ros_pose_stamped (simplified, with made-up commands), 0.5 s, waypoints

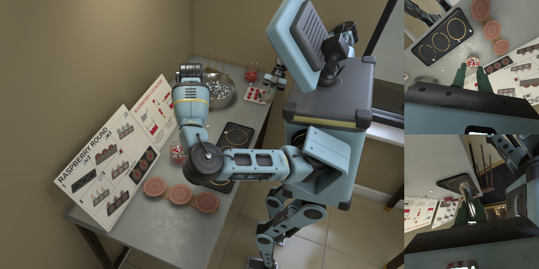R 242 -281 993, 7 84 -54, -100 9 0, 15. L 438 180 1188, 0 0 -100, 71 70 0, 25. Base. Camera 101 895 1970, 26 -63 -74, -92 -39 1
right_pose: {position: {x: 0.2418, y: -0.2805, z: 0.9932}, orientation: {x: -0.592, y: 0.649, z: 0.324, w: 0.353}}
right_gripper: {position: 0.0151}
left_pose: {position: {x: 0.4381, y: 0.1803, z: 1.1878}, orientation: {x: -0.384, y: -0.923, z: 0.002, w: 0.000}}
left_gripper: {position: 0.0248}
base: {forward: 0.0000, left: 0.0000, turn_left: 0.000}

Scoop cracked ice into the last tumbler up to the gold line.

right_pose: {position: {x: 0.2420, y: -0.2796, z: 0.9936}, orientation: {x: -0.593, y: 0.648, z: 0.324, w: 0.353}}
right_gripper: {position: 0.0000}
left_pose: {position: {x: 0.4382, y: 0.1815, z: 1.1875}, orientation: {x: -0.384, y: -0.923, z: 0.003, w: -0.001}}
base: {forward: -0.0019, left: -0.0025, turn_left: -0.024}
